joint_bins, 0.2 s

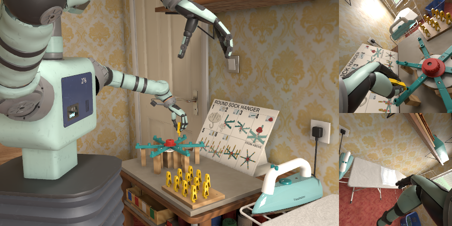R joints 121 69 -77 107 -119 103 -147, 453 -146 538, 0 0 -100, 100 0 0, 81, tips 13 -10 103, 18 89 104, 3 90 105. L joints -43 77 27 80 138 -59 -47, 248 648 166, 0 0 -100, -96 30 0, 7, tips 13 -30 104, 17 -49 105, 4 -49 105. Torso joints 333. Base. Camera 534 -905 567, -20 96 -20, 98 20 -3

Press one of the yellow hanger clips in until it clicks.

128 128 128 128 128 128 128 255 128 128 128 128 128 128 128 128 128 132 128 126 125 130 124 125 0 128 128 128 128 128 128 128 128 128 128 128 128 128
